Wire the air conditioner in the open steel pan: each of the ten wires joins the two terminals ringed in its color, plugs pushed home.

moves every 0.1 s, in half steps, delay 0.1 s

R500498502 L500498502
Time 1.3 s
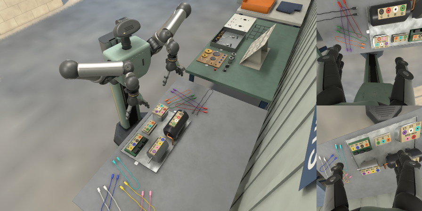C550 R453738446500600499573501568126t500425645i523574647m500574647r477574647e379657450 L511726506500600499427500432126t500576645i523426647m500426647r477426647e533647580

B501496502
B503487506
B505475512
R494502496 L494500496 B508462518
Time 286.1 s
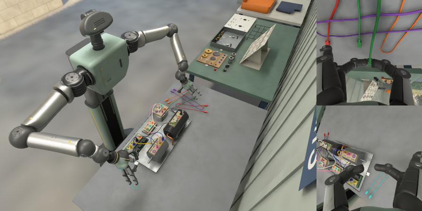C550 R457751368561578518487531406022t500479629i523601631m500519630r477603629e340683370 L555793543546588510449517585007t500514628i523411640m500490630r477411640e511687600

L459412446474510505500t500490495i500505503m500516490
L455418443472512508500t500489493m500518488
L455420443473514510500t500488493i500501500m500520487
L455418443473516514500t500487492i500501500m500521486
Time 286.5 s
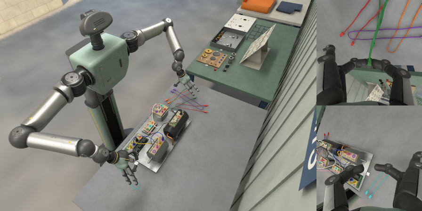C550 R457751368561578518487531406022t500479629i523601631m500519630r477603629e340683370 L547776533543590492454529584006t500514628i523416643m500490630r477411640e505684607

L457418444473518518500i500502501
L461414450473516520500i500504502
L465404456471516524500
L474398463471516522500
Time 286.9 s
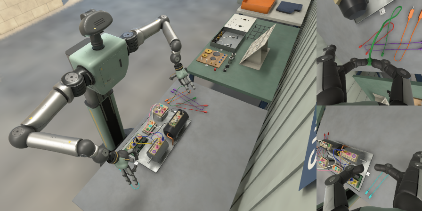C550 R457751368561578518487531406022t500479629i523601631m500519630r477603629e340683370 L537758520531590470461541582006t500514628i523417643m500490630r477411640e499681613

L480398473475516519500
L487392483477514513500i500502501
L493390488478510509500
L496390494480508503500e490502509
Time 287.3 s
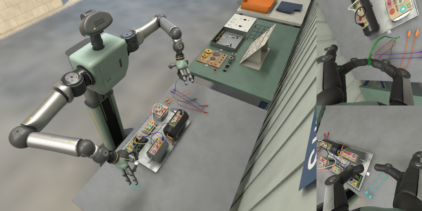C550 R457751368561578518487531406022t500479629i523601631m500519630r477603629e340683370 L532736514514586450464551578006t500514628i523420644m500490630r477411640e494680617

L498392498482508499500e494504504
L500390500482508497500
L502390500484508497500
L500400500486506495500
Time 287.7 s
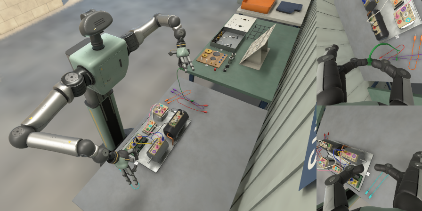C550 R457751368561578518487531406022t500479629i523601631m500519630r477603629e340683370 L532712512511578438469562572006t500514628i523421645m500490630r477411640e491680619

L500406500488504493500t500488493i500501500m500519487r500501500
L498424500492504494500m500520486
L498444500494502496500t500487492m500521485r500501500
L498468500i500501500r500504502
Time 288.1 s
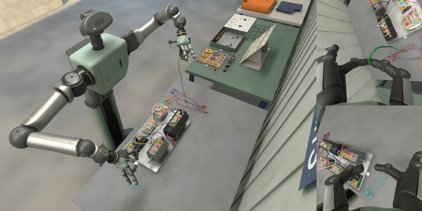C550 R457751368561578518487531406022t500479629i523601631m500519630r477603629e341683370 L532691512511571431475569567006t500514628i523422645m500490630r477413641e493678617

Lr500506503
hold
Lr500505502
Lr500505502
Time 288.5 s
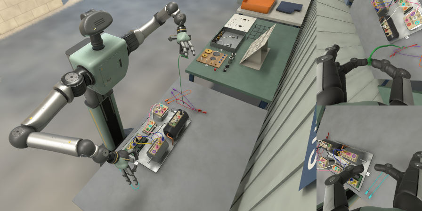C550 R457751368560578518487531406022t500479629i523601631m500519630r477603629e341683370 L532688512512571430475570567006t500514628i523423645m500490630r477417643e493677617

hold
hold
hold
hold
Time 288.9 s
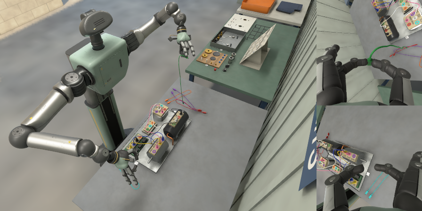C550 R457751368561578518487531406022t500479629i523601631m500519630r477603629e341683370 L532688512512571430475570567006t500514628i523423645m500490630r477422645e493677617

hold
hold
L509498516
L520498531
L524498535496496508500
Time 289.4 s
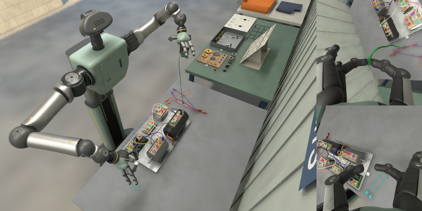C550 R457751368561578518487531406022t500479629i523601631m500519630r477603629e341683370 L533688513512571430475570567006t500514628i523423645m500490630r477422645e493678618

L522500533491488519500
L518500527486478533500t500488493m500519487r500501501
L513500523480472543500t500492496i500501501m500514492r500502501
L513498521477470545500t500494497m500510494e477524513
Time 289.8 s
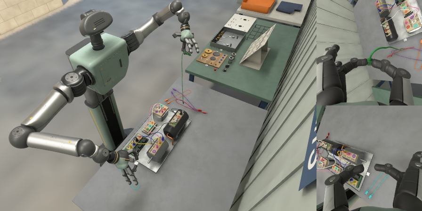C550 R457751368561578518487531406022t500479629i523601631m500519630r477603629e341683370 L538688520508567427460570559006t500514628i523423645m500490630r477422645e490680620

L513500521475468546500r500501500
L513498521472468542500i500500499
L513500523468468538500i500499499r500499500
L515498525461466524500
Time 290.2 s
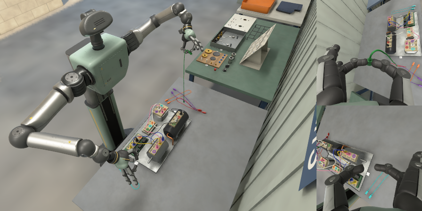C550 R457751368560578518487531406022t500479629i523601631m500519630r477603629e341683370 L541688524506554416427559534007t500514629i523424646m500490631r477424645e483685624

L516498527456464509500
L516498529457466486500m500511493e403584518
L516498527462470468500t500492496m500513492e408590503
L518498527469474454500t500493496m500512493
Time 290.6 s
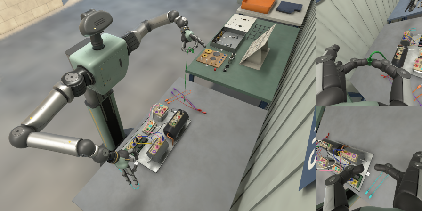C550 R457751368560578517487531406022t500479629i523601631m500519630r477603629e341683370 L545688530524528407419558496007t500514629i523423645m500490631r477423645e465699629

L520498527481480449500t500492496m500513492
L524500533499486456500t500491495m500515490
L528498538518494469500t500489494m500517489
L528500540535506486500t500488493m500519487
